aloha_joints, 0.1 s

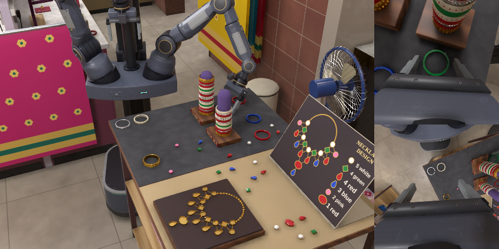R joints -35 18 24 81 -18 99 59, 309 10 402, 0 0 -100, 0 100 0, 110. L joints 69 33 13 100 16 50 47, 327 455 20, 27 -50 -83, -88 -48 0, 87. Torso joints 523. Base. Camera 1977 130 1093, -82 7 -57, 10 100 -2
[1.210, 0.570, 0.219, 1.738, 0.274, 0.880, 0.818, 0.79, -0.604, 0.320, 0.423, 1.417, -0.311, 1.733, 1.024, 1.00, 0.523, 0.000, 0.000, 0.000]

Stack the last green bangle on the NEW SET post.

[1.211, 0.573, 0.218, 1.739, 0.275, 0.874, 0.814, 0.60, -0.604, 0.319, 0.423, 1.418, -0.310, 1.733, 1.024, 1.00, 0.523, 0.000, 0.000, 0.000]
